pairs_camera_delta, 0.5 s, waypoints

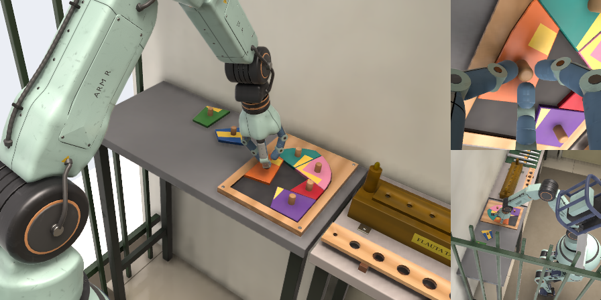R 96 19 1048, 21 74 64, 81 24 -54, 17, tips 0 -17 146, 15 9 146, -12 7 146. Base. Camera 678, 6 -80 -60

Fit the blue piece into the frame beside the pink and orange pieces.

position x=-11 y=-51 z=-6 grip=+22 thumb thumb_x=+0 thumb_y=-10 thumb_z=+0 index index_x=+9 index_y=+4 index_z=+0 middle middle_x=-12 middle_y=+6 middle_z=+0 | base forward=+0 left=+0 turn_left=+0.0
